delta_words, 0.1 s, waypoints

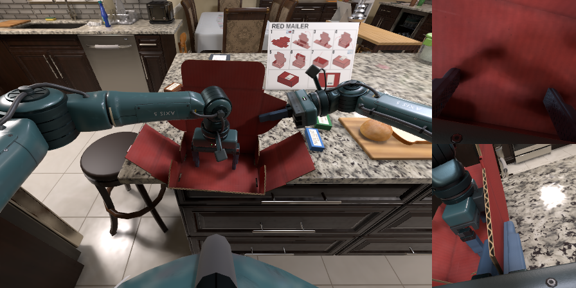R 131 290 424, -94 33 7, 9 3 100, 2. L -1 417 363, 0 100 5, -100 0 9, 99. Base. Head 0 43. Camera 1347, 0 68 73, 100 0 0

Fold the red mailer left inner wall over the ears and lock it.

R down 2 away 2 tipright 1 close 2 L down 16 tipaway 0 open 1 B500500500 E500498
